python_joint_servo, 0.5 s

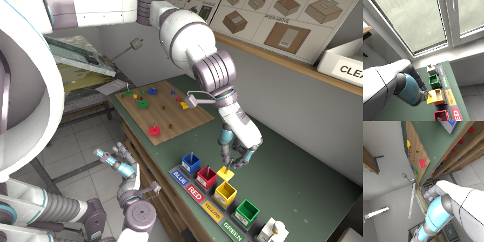R joints -6 44 -32 128 120 -39 37, 224 24 908, -29 82 50, 51 57 -64, 119, tips 21 -14 152, 30 130 154, 6 130 155. L joints 109 13 -101 113 64 -50 42, 489 -263 974, -7 2 -100, -37 93 4, 0, tips 21 -47 153, 24 -70 154, 8 -55 79. Torso joints 495. Base. Camera 171 -463 1395, 45 63 -63, 83 -56 3
right.servo_j([-0.109, 0.773, -0.564, 2.231, 2.102, -0.685, 0.645])
right.gripper.move(0.119)
right.move_thumb(0.021, -0.014, 0.152)
right.move_index(0.030, 0.130, 0.154)
right.move_middle(0.006, 0.130, 0.155)
left.servo_j([1.907, 0.220, -1.768, 1.967, 1.112, -0.876, 0.737])
left.gripper.move(0.000)
left.move_thumb(0.021, -0.047, 0.153)
left.move_index(0.024, -0.070, 0.154)
left.move_middle(0.008, -0.055, 0.079)
torso.move(0.495)
base.move(0.000, 0.000, 0.000)

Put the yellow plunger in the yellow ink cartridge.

right.servo_j([-0.110, 0.775, -0.563, 2.232, 2.102, -0.685, 0.645])
left.servo_j([1.841, 0.171, -1.793, 1.914, 1.042, -0.854, 0.739])
left.move_thumb(0.022, -0.055, 0.151)
left.move_index(0.025, -0.063, 0.152)
